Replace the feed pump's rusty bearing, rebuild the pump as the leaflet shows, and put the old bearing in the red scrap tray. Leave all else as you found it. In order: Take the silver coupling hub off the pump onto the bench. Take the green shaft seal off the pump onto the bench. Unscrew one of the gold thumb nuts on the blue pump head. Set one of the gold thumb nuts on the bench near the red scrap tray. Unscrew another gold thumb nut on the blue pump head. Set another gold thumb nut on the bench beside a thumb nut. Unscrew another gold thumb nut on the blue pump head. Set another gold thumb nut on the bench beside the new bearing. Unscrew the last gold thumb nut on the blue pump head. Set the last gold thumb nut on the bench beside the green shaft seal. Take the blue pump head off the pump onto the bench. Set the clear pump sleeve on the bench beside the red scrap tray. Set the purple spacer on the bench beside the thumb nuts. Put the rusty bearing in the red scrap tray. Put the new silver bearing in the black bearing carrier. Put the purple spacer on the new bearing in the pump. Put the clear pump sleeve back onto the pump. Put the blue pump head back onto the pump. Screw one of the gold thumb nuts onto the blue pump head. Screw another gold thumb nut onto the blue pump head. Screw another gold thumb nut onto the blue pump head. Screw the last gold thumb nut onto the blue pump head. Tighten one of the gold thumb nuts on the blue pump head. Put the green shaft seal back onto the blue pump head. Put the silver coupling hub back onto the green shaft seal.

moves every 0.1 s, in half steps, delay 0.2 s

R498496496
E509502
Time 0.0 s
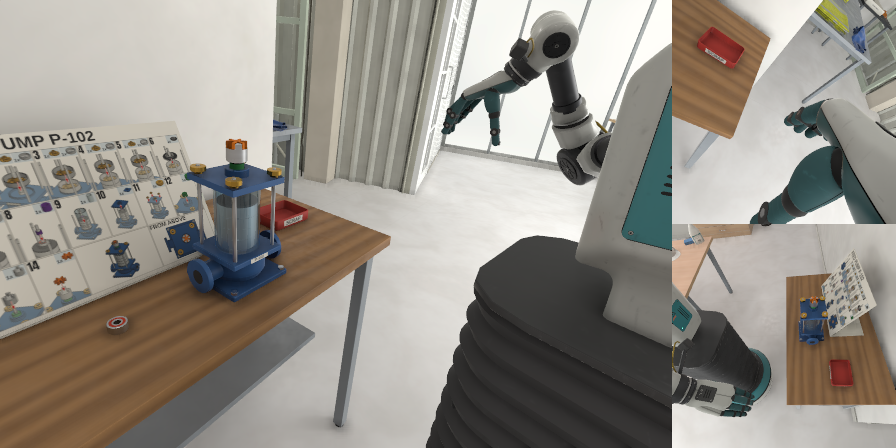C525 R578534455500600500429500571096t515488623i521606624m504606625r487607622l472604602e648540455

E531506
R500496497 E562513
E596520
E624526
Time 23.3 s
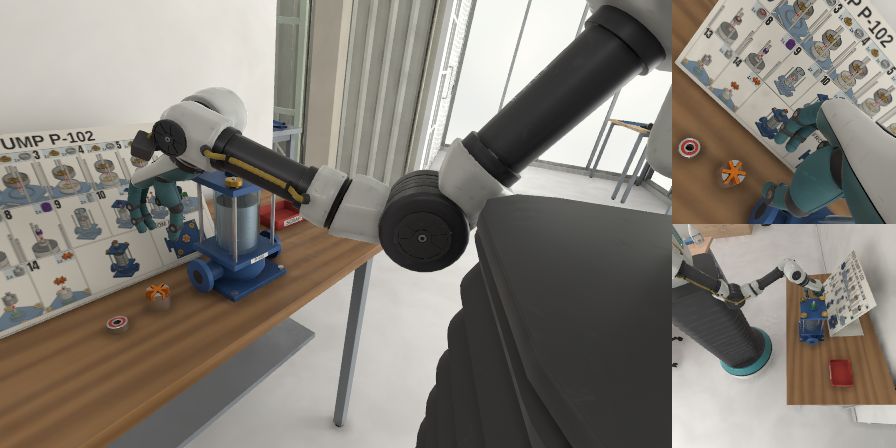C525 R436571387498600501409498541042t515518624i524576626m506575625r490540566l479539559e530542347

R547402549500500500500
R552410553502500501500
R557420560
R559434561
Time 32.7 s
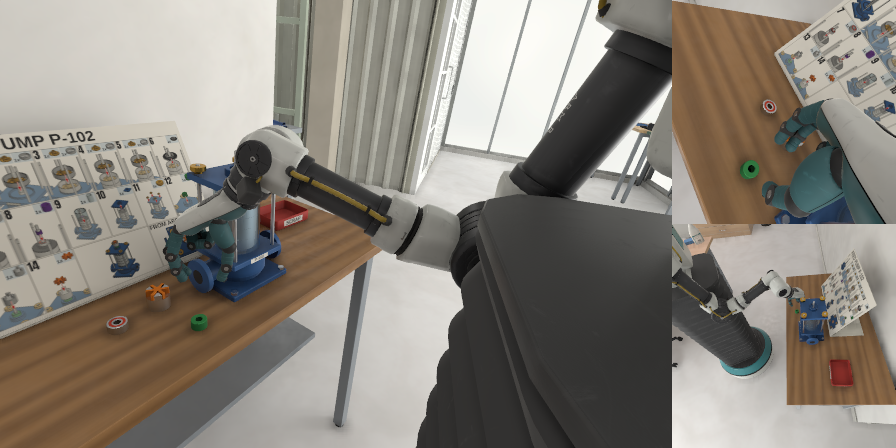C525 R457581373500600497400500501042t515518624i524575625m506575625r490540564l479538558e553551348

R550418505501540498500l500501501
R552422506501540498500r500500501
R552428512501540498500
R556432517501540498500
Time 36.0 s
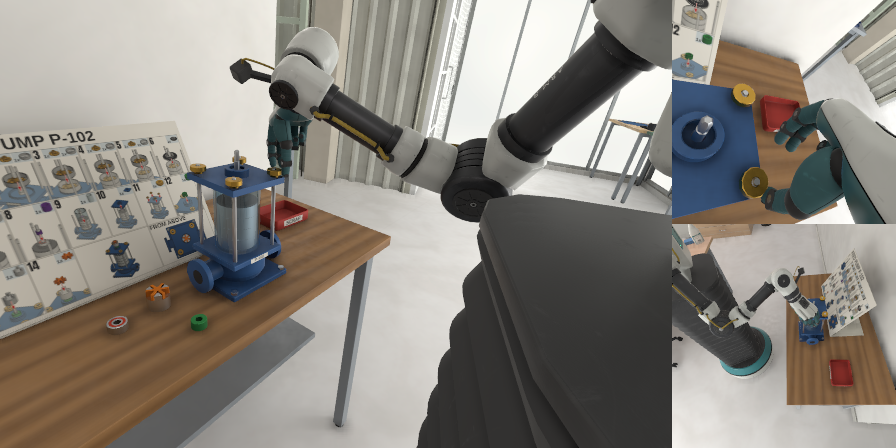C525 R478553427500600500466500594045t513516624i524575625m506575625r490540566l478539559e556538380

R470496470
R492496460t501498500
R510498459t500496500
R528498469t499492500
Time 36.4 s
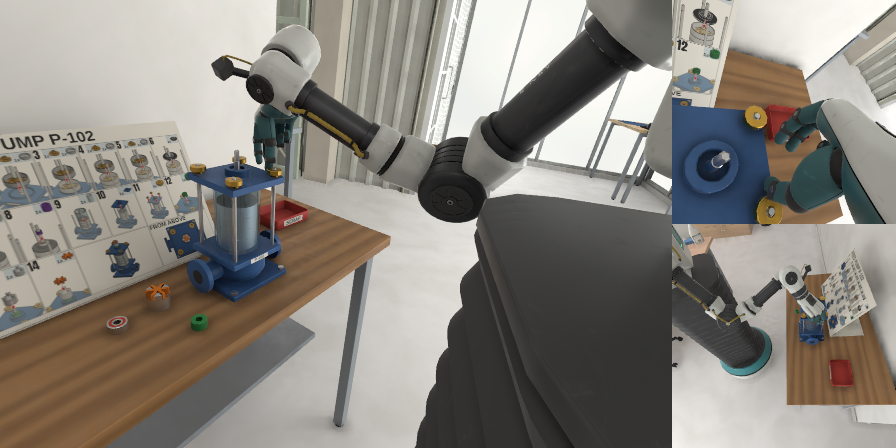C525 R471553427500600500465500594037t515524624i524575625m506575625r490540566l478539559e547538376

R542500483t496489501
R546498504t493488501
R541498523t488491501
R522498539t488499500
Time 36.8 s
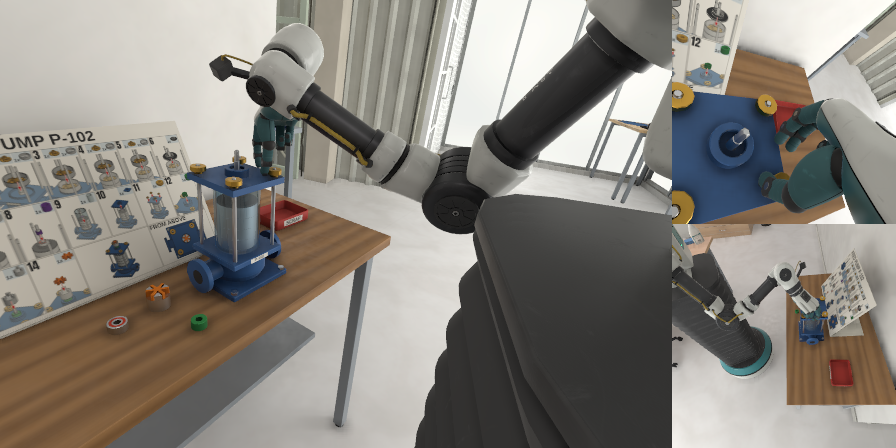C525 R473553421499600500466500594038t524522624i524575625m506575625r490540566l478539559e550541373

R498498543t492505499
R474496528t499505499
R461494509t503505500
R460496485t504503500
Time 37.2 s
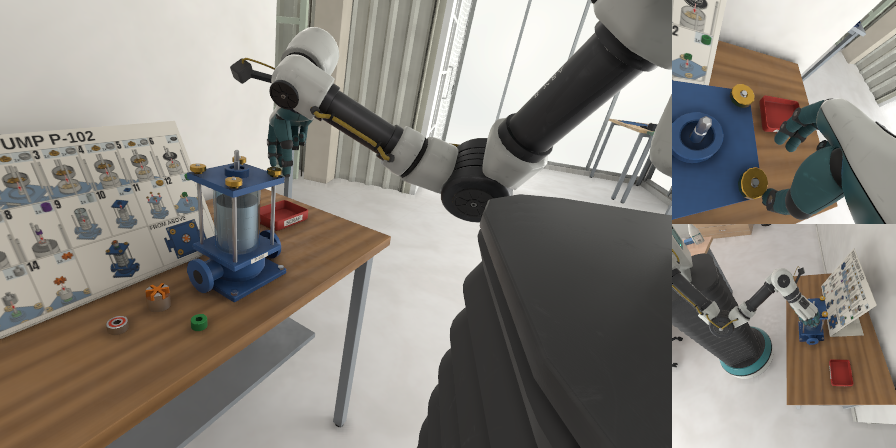C525 R478553427500600500466500594047t511513624i524575625m506575625r490540566l478539559e556538380

R469496469t506502501
R487498459t507498501
R508500455t507493501
R529500464t504490501
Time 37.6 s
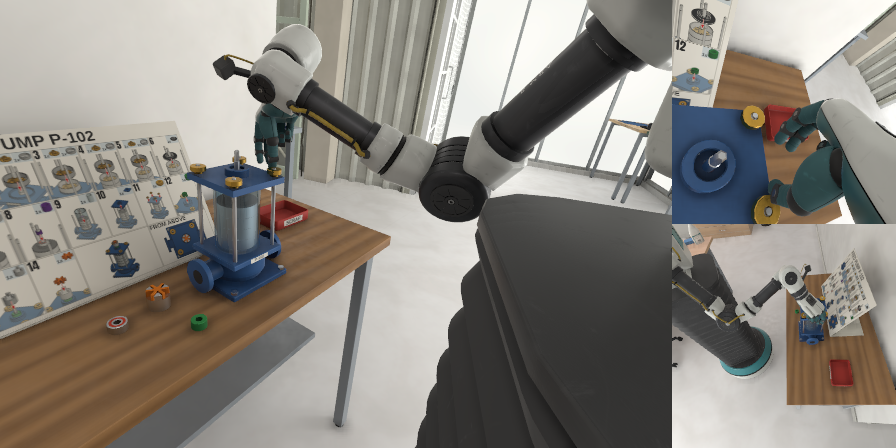C525 R471552427500600500465500594036t511524623i524575625m506575625r490540566l478539559e547538376

R544500482t499488501
R545498506t495490501
R538498523t492494501
R518498538t491500500
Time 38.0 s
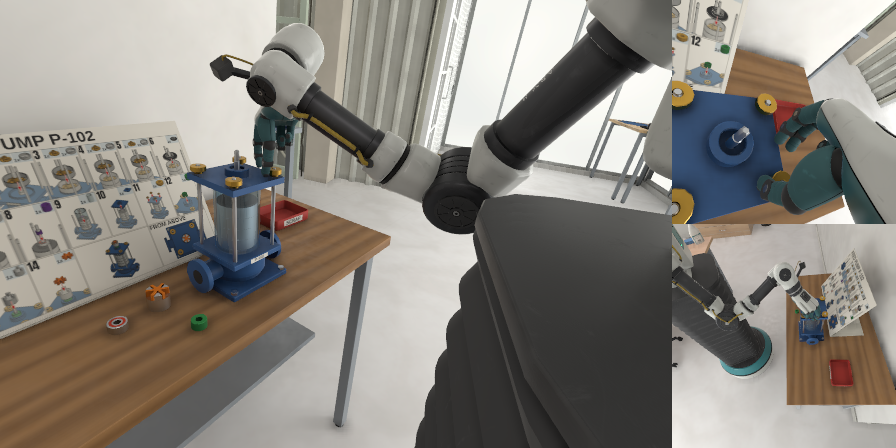C525 R474552421499600500466500594041t523519624i524575625m506575625r490540566l478539559e551541373

R497498542t492506500
R476496529t496508499
R461496509t500508500
R462496487t501506500
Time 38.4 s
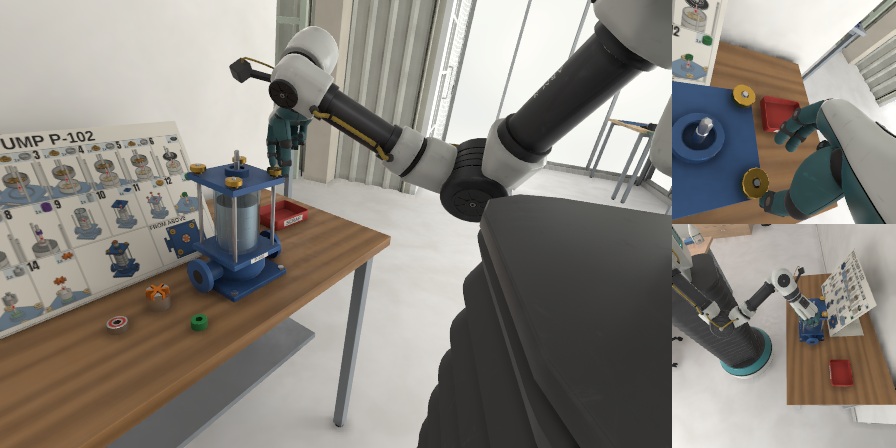C525 R478553427500600500466500594049t513511625i524575625m506575625r490540566l478539559e556538380

R469496469t505503500
R489498457t506499500
R507498454t506495501
R529500464t504490501
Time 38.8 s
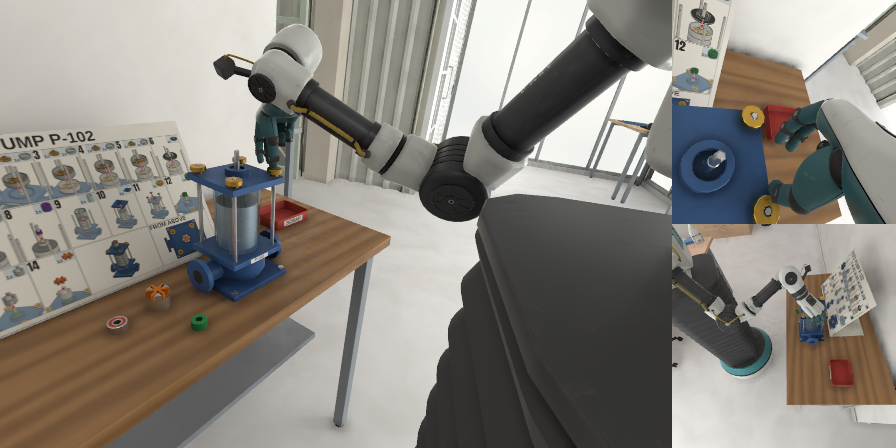C525 R471552427500600500465500594036t510525624i524575625m506575625r490540566l478539559e547538376

R543500479t500486502
R547500503t495485502
R541500523t491489501
R522500539t489497500
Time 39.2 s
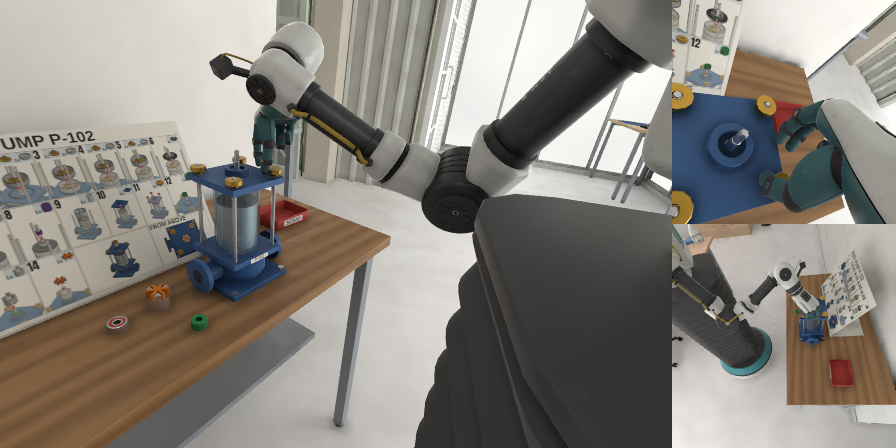C525 R472552421499600500465500594034t523526623i524575625m506575625r490540566l478539559e550540373

R498498543t491504499
R474496528t495506499
R461496509t499506500
R460496485t503505500
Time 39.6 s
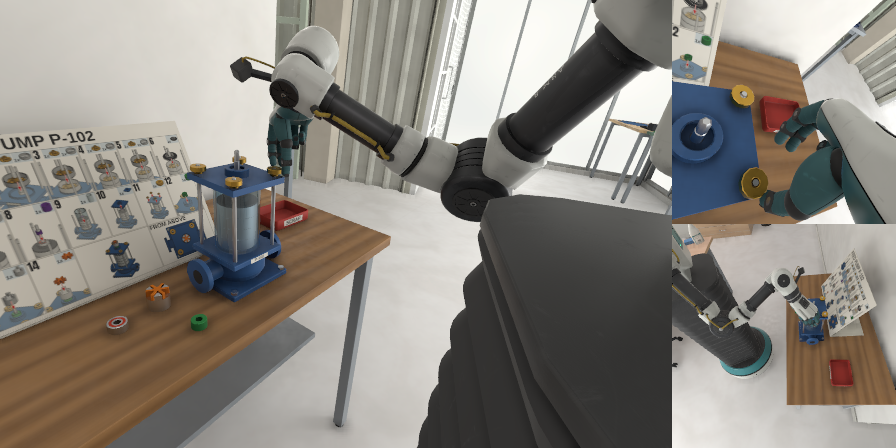C525 R478552427500600500466500594049t513511625i524575625m506575625r490540566l478539559e556537380

R469496469t507504501
R487498456t509500501
R507500454t508495501
R529502464t505490501
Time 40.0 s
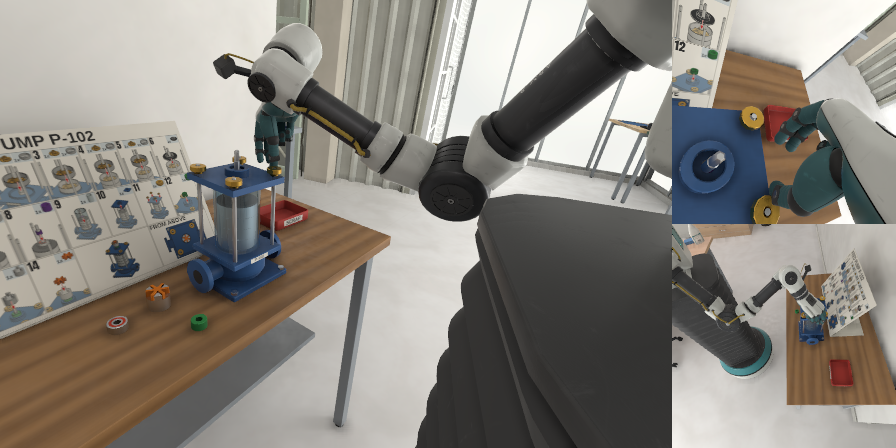C525 R471552427500600500465500594036t510524623i524575625m506575625r490540566l478539559e547538376

R544500482t500488501
R546498504t496489501
R539498525t492492501
R521500538t491499500
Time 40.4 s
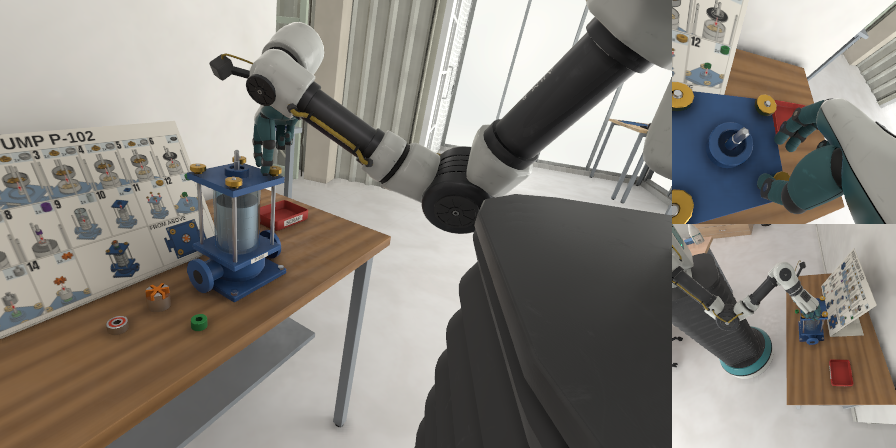C525 R473552421499600500465500594040t524520624i524575625m506575625r490540566l478539559e550540374

R498498540t491506500
R474496528t494510500
R463496511t498510500
R460498488t501507499
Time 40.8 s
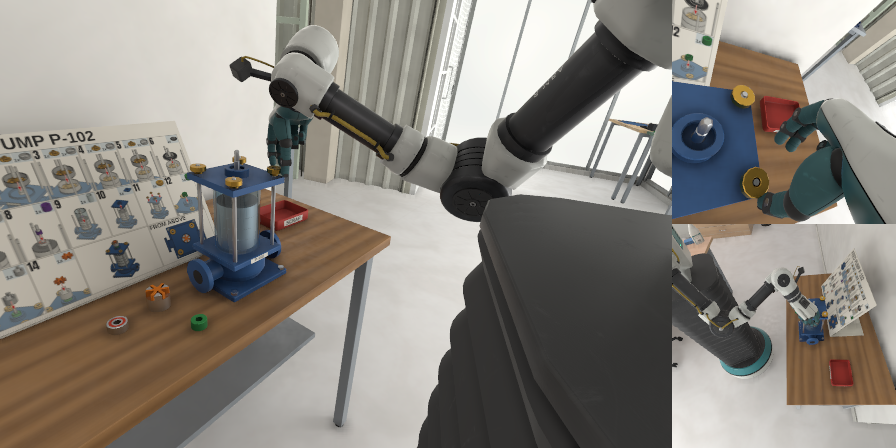C525 R478552427500600500466500594051t513509625i524575625m506575625r490540566l478539559e556538380

R469496469t504504500
R489498457t506500500
R508498455t506496501
R529500464t504491501
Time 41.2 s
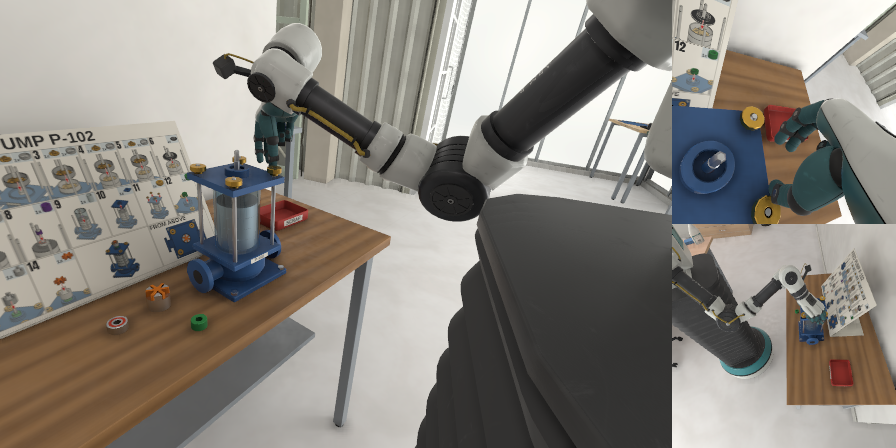C525 R471552427500600500465500594036t510525623i524575625m506575625r490540566l478539559e547538376

R542502475t500487502
R542502477t495485502
R530500476t490487501
R517498483t491493500
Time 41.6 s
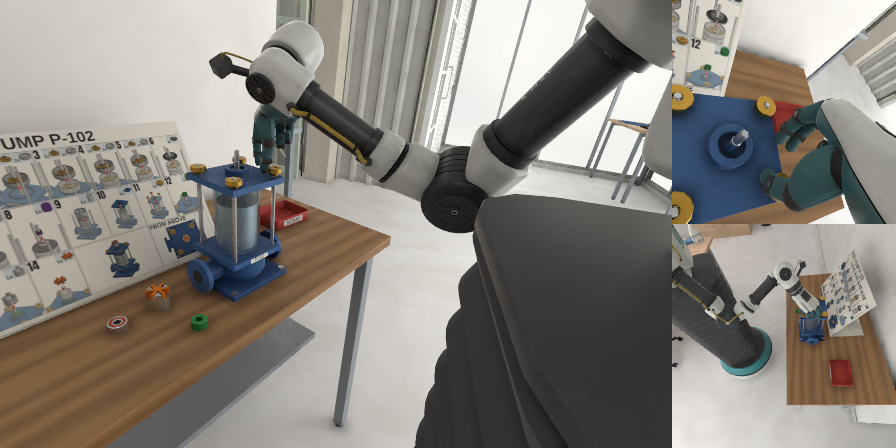C525 R473552421499600500465500594035t524526623i524575625m506575625r490540566l478539559e550540373

Rt498501500
R499498494t500505500
Rt501505500
hold
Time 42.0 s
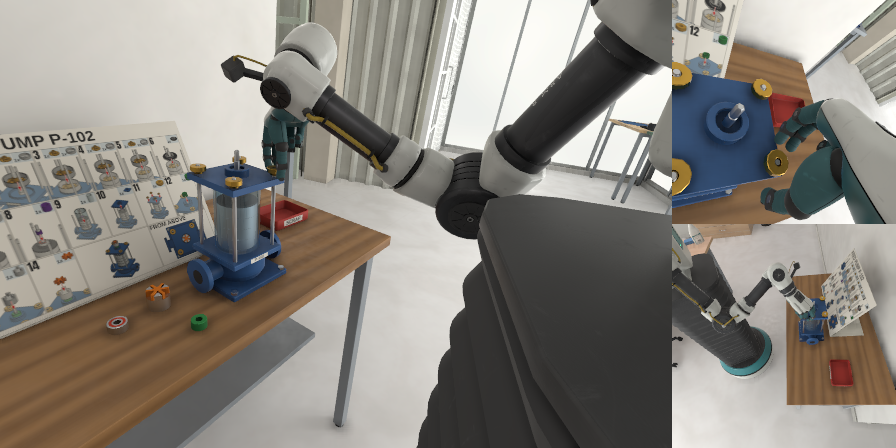C525 R477552418500600500466500594047t514513625i524575625m506575625r490540566l478539559e553542372

hold
R498496512
R497496523
R504496529
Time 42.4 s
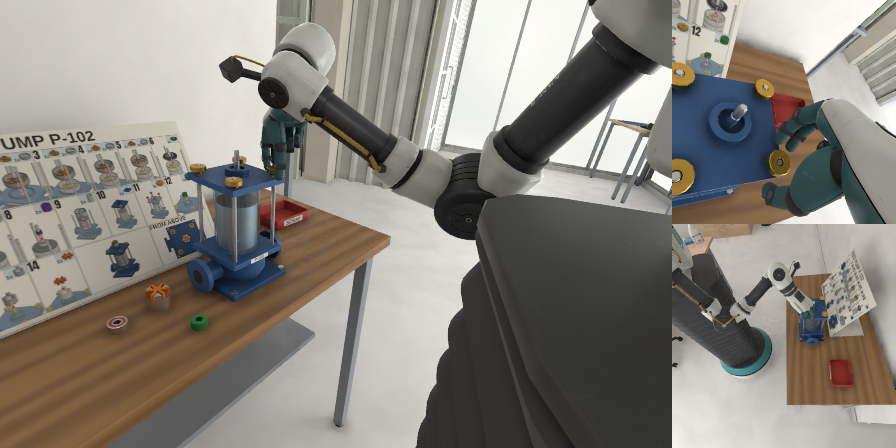C525 R477552417500600500466500594043t515518625i524575625m506575625r490540566l478539559e553542372

R516496531t500501500
R511496537t500505499
R495496540t500508499
R474496528t501508499
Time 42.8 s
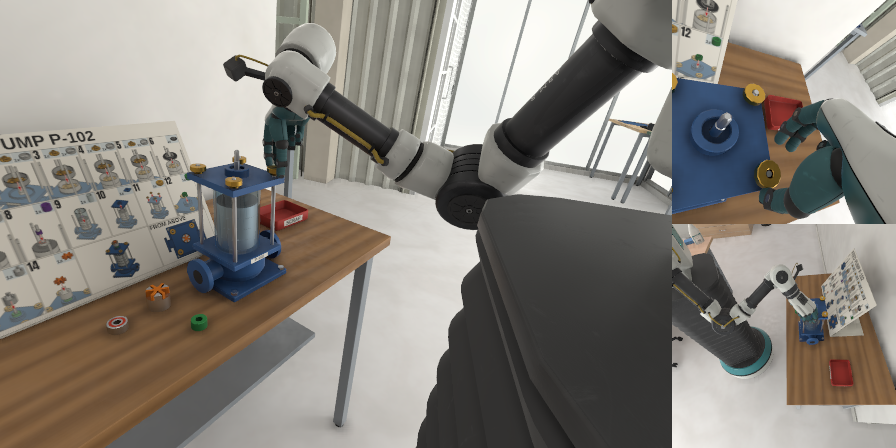C525 R478552423500600500466500594048t515512625i524575625m506575625r490540566l478539559e555539377

R461496509
R459496487t502503500
R470496470t502500500
R489498460
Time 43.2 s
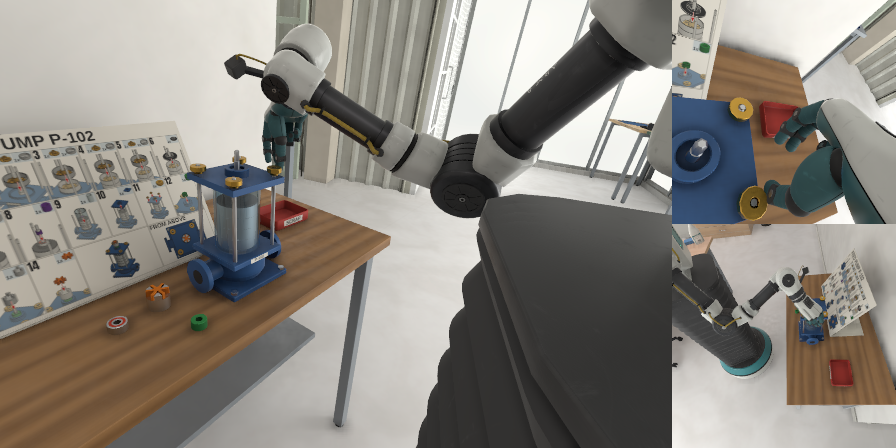C525 R474552429500600500466500594039t514521624i524575625m506575625r490540566l478539559e551537379

R510498459t501496501
R529498467t500493502
R544498482t497490502
R545500506t493489501
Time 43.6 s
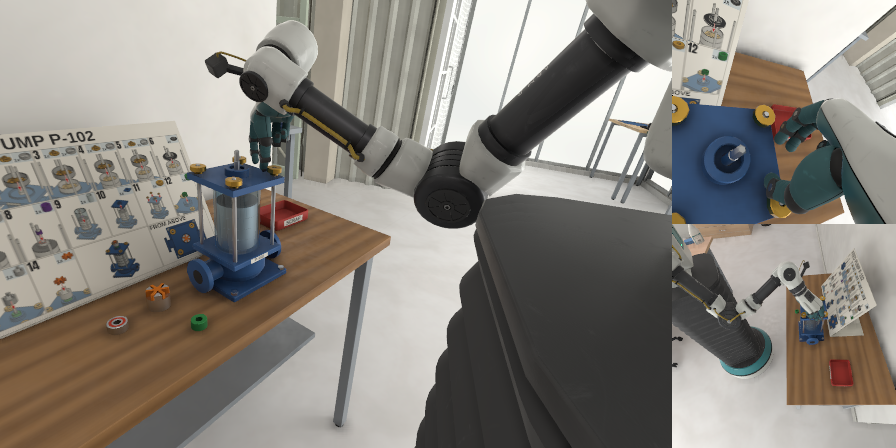C525 R470552423500600500465500594033t518527623i524575625m506575625r490540566l478539559e547539373

R539498525t489492500
R521498541t488499499
R498496543t492505499
R474496528t497506500
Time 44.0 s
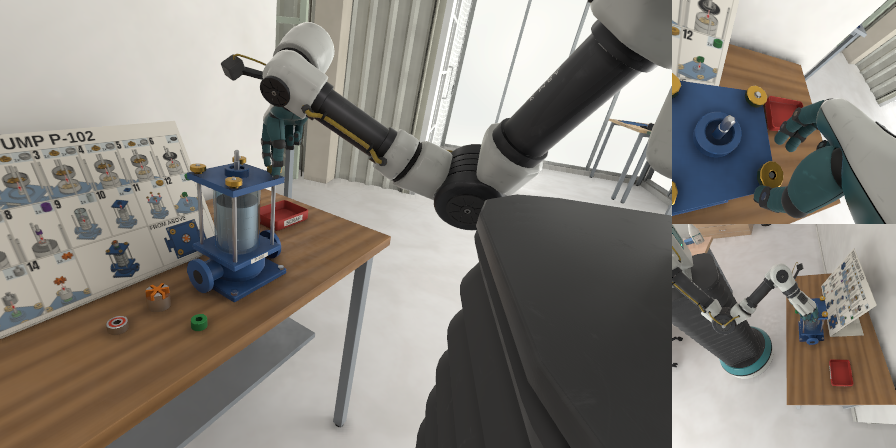C525 R476552421500600500466500594049t521512625i524575625m506575625r490540566l478539559e555539377

R462496508t503505500
R460496485
R470496470t507501500
R487498459t508498501
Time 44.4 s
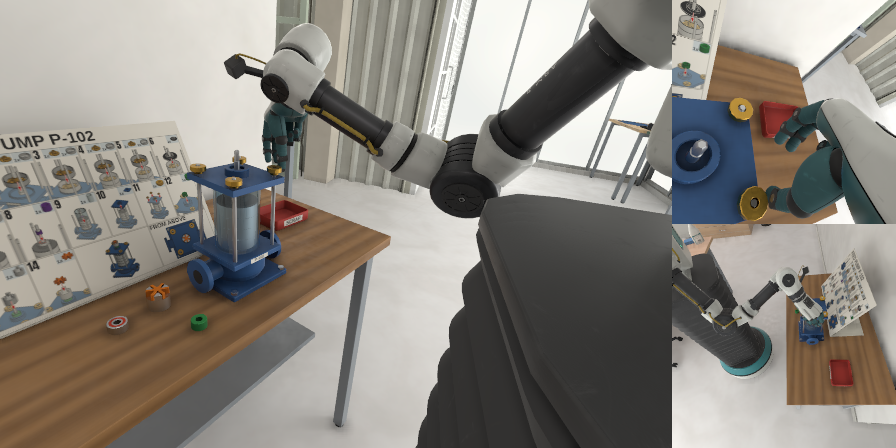C525 R474552429500600500466500594043t509518624i524575625m506575625r490540566l478539559e551537379

R507500457t507493501
R526500465t504490502
R542500480t499488502
R546498504t495489501
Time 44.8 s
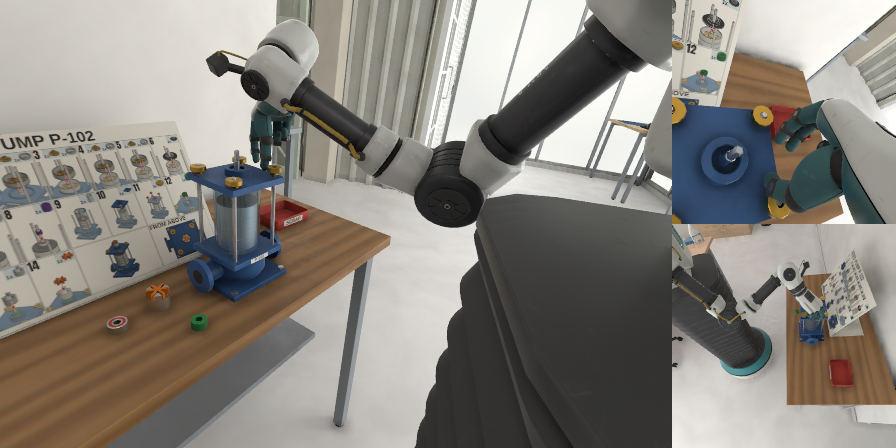C525 R470551423500600500465500594034t519527623i524575625m506575625r490540566l478539559e547539374

R539498525t492493500
R518498538t493501499
R497498539t496504500
R474496525t498505500
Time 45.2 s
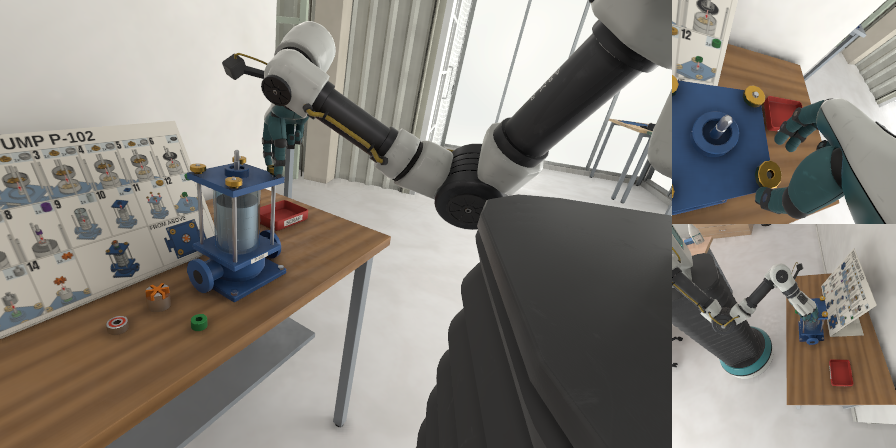C525 R478551423500600500466500594050t517510625i524575625m506575625r490540566l478539559e555539377

R461496509t500505500
R460496488t501504500
R469498469t503501500
R490498458t503499500
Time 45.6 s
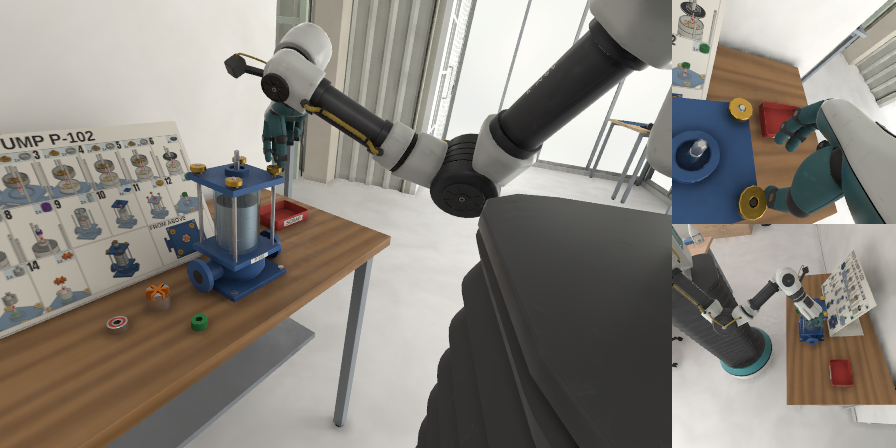C525 R474551429500600500466500594043t511518624i524575625m506575625r490540566l478539559e551537379

R510498456t502496500
R531498466t500493501
R542498477t497493501
R538498482t495495500
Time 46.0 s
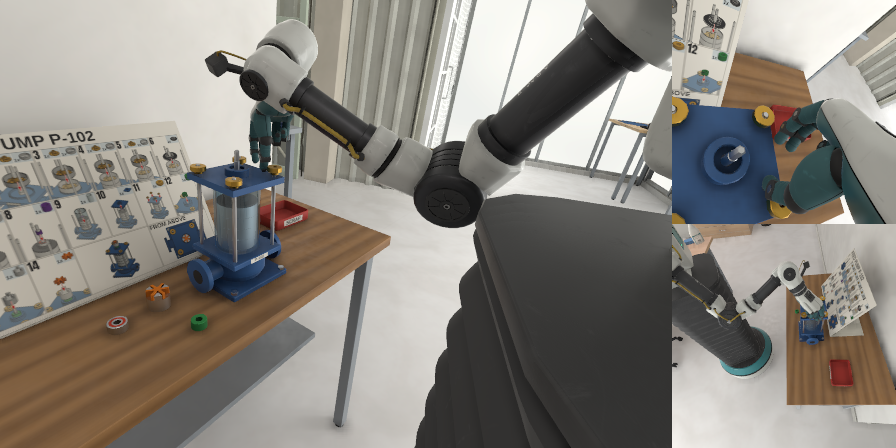C525 R470551423500600500465500594037t518523624i524575625m506575625r490540566l478539559e547539373

R525498479t495500499
R510498482t498502500
Rt500503500
R499498494
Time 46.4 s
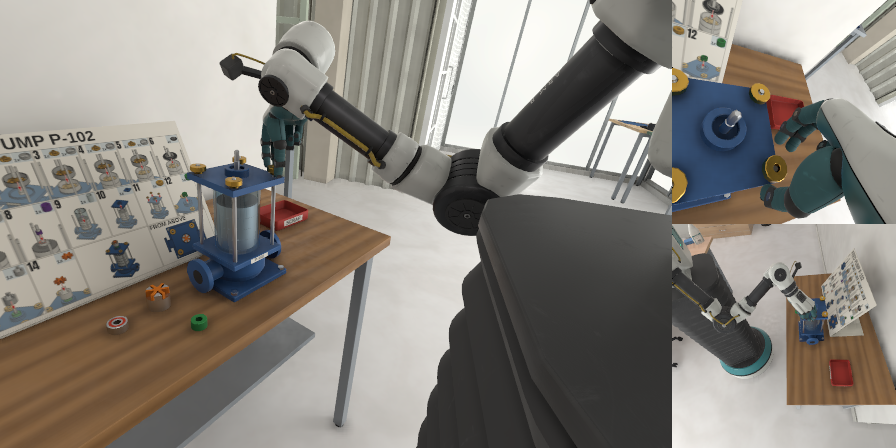C525 R477551419500600500466500594045t515516624i524575625m506575625r490540566l478539559e553541373

hold
hold
R503496497500498500500t500512500i500489500m500488500
hold
